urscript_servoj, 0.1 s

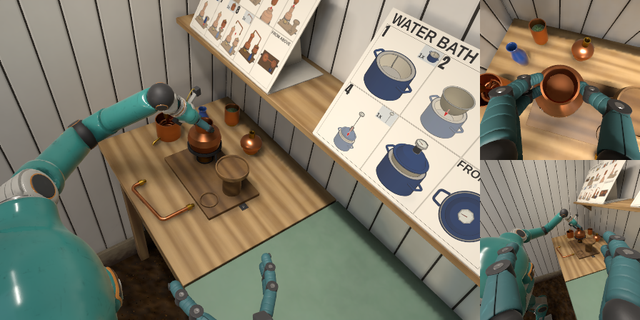R joints 49 60 51 129 -46 77 -87, 311 -222 415, 21 98 -7, 97 -22 -10, 126, tips 0 -75 146, 12 74 147, -12 74 147. L joints 63 66 -5 111 48 -99 134, 607 376 169, 62 15 -77, 22 -97 -1, 50, tips 0 35 145, 12 -33 147, -12 -33 147. Torso joints 377. Base. Camera 149 -467 966, 42 57 -71, 83 -55 5
servoj([0.8522, 1.0501, 0.8873, 2.2507, -0.8083, 1.3463, -1.5256]) # right
rq_move(0) # right
set_thumb([0.000, -0.075, 0.146]) # right
set_index([0.012, 0.074, 0.147]) # right
set_middle([-0.012, 0.074, 0.147]) # right
servoj([1.1017, 1.1560, -0.0846, 1.9302, 0.8391, -1.7300, 2.3369]) # left
rq_move(154) # left
set_thumb([0.000, 0.035, 0.145]) # left
set_index([0.012, -0.033, 0.147]) # left
set_middle([-0.012, -0.033, 0.147]) # left
set_torso([0.377])
set_base([0.000, 0.000, 0.0000])

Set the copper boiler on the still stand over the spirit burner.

servoj([0.8508, 1.0482, 0.8871, 2.2514, -0.8090, 1.3466, -1.5261]) # right
servoj([1.0897, 1.1572, -0.0894, 1.9320, 0.8349, -1.7160, 2.3411]) # left
rq_move(183) # left
set_thumb([0.000, 0.010, 0.138]) # left
set_index([0.012, -0.013, 0.142]) # left
set_middle([-0.012, -0.012, 0.142]) # left
set_base([0.000, 0.000, 0.0001])
